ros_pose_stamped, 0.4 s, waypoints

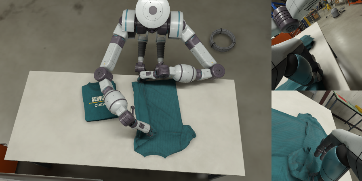R 932 -15 899, 0 0 -100, 30 95 0, 49, tips 21 23 153, 30 93 155, 6 93 155. L 480 -59 835, 2 -26 -97, -7 96 -26, 0, tips 19 -49 154, 31 -63 155, 6 -63 154. Base. Camera 1399 15 2638, -41 -6 -91, -8 100 -3
right_pose: {position: {x: 0.9316, y: -0.0151, z: 0.8991}, orientation: {x: 0.154, y: 0.988, z: -0.001, w: 0.001}}
right_gripper: {position: 0.0492}
right_thumb: {thumb_x: 0.0212, thumb_y: 0.0232, thumb_z: 0.1532}
right_index: {index_x: 0.0301, index_y: 0.0928, index_z: 0.1551}
right_middle: {middle_x: 0.0058, middle_y: 0.0928, middle_z: 0.1547}
left_pose: {position: {x: 0.4804, y: -0.0590, z: 0.8347}, orientation: {x: -0.037, y: 0.991, z: -0.131, w: 0.006}}
left_gripper: {position: 0.0000}
left_thumb: {thumb_x: 0.0195, thumb_y: -0.0492, thumb_z: 0.1538}
left_index: {index_x: 0.0307, index_y: -0.0627, index_z: 0.1550}
left_middle: {middle_x: 0.0057, middle_y: -0.0631, middle_z: 0.1540}
base: {forward: 0.0000, left: 0.0000, turn_left: 0.000}

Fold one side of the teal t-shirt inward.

right_pose: {position: {x: 0.9054, y: -0.0201, z: 0.8867}, orientation: {x: 0.110, y: 0.994, z: -0.002, w: 0.002}}
right_gripper: {position: 0.0474}
right_thumb: {thumb_x: 0.0212, thumb_y: 0.0242, thumb_z: 0.1532}
right_index: {index_x: 0.0301, index_y: 0.0919, index_z: 0.1551}
right_middle: {middle_x: 0.0058, middle_y: 0.0927, middle_z: 0.1546}
left_pose: {position: {x: 0.4802, y: -0.0589, z: 0.8350}, orientation: {x: -0.038, y: 0.991, z: -0.131, w: 0.006}}
left_thumb: {thumb_x: 0.0252, thumb_y: -0.0835, thumb_z: 0.1386}
left_index: {index_x: 0.0282, index_y: -0.0401, index_z: 0.1444}
left_middle: {middle_x: 0.0069, middle_y: -0.0540, middle_z: 0.1495}
